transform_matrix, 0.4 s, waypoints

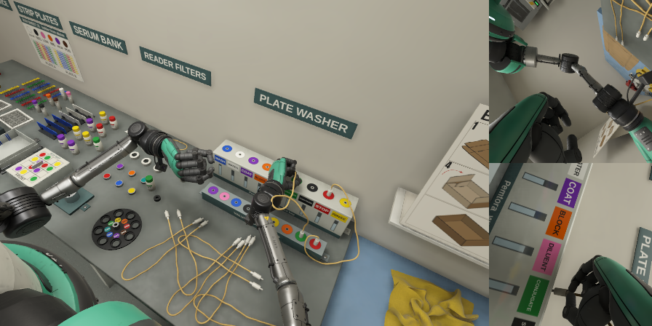R 668 -194 152, 77 -56 -30, 62 77 16, 0, tips 17 40 106, 18 55 109, 6 45 63, -10 43 56, -22 42 51. L 460 -36 280, 54 -84 10, 84 54 0, 6, tips 17 -32 106, 18 -62 108, 6 -44 74, -10 -40 66, -21 -39 59. Base. Camera 77 -306 754, 63 32 -70, 51 -86 7
right matrix: -0.141 0.619 0.772 0.668 0.311 0.768 -0.559 -0.194 -0.940 0.162 -0.301 0.152; gripper: 0.000; thumb: 0.017 0.040 0.106; index: 0.018 0.055 0.109; middle: 0.006 0.045 0.063; ring: -0.010 0.043 0.056; little: -0.022 0.042 0.051
left matrix: 0.053 0.840 0.540 0.460 -0.084 0.543 -0.836 -0.036 -0.995 -0.001 0.100 0.280; gripper: 0.006; thumb: 0.017 -0.032 0.106; index: 0.018 -0.062 0.108; middle: 0.006 -0.044 0.074; ring: -0.010 -0.040 0.066; little: -0.021 -0.039 0.059
base: 0.000 0.000 0.000

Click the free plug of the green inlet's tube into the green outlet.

right matrix: -0.149 0.625 0.767 0.671 0.310 0.766 -0.564 -0.201 -0.939 0.153 -0.308 0.138; thumb: 0.021 0.059 0.093; index: 0.023 0.037 0.095; middle: 0.006 0.046 0.063; ring: -0.010 0.044 0.055; little: -0.021 0.041 0.051
left matrix: 0.051 0.840 0.540 0.462 -0.083 0.543 -0.836 -0.037 -0.995 -0.002 0.098 0.279; thumb: 0.018 -0.032 0.106; index: 0.018 -0.062 0.107; ring: -0.010 -0.039 0.066
